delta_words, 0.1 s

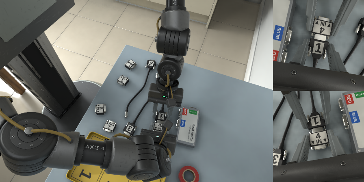R 58 698 245, 15 67 72, 98 0 -21, 39. L 67 698 288, -10 91 -40, -98 -1 22, 39. Camera 725, -3 87 49, 100 3 0

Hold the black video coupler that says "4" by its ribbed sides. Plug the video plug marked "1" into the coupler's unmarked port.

R right 1 up 1 away 11 tipaway 1 close 15 L left 4 up 1 near 10 tipnear 1 close 15
